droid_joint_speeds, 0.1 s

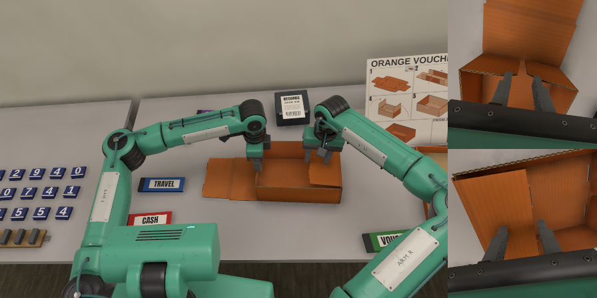R joints 110 44 -103 94 -70 85 -137, 615 -222 112, -1 14 -99, -8 99 14, 47. L joints 99 10 -89 81 98 -94 -12, 601 -41 93, 0 0 -100, 99 11 0, 32. Torso joints 452. Base. Camera -134 -228 1070, 60 24 -76, 21 -97 -14

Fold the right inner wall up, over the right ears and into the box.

[0.04, -0.03, -0.07, -0.01, -0.13, 0.10, 0.01, 0.88, 0.00, 0.01, 0.00, 0.01, 0.00, 0.00, 0.00, 0.69, 0.000, 0.000, 0.000, 0.00]
